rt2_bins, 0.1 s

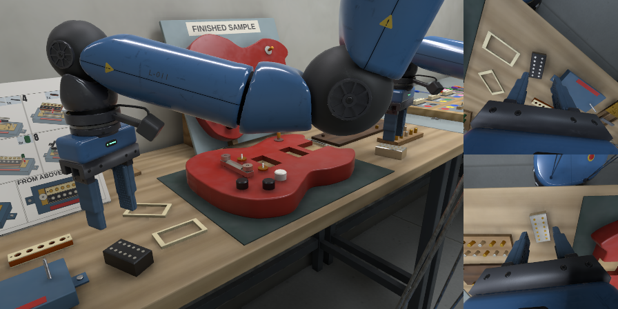R 305 -281 64, 0 0 -100, 1 100 0, 48. L 446 450 103, 0 0 -100, -24 97 0, 48. Base. Camera 13 624 340, 67 -66 -35, -71 -70 -5

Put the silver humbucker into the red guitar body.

0 128 128 127 128 128 128 125 128 128 128 128 128 128 125 128 128 128
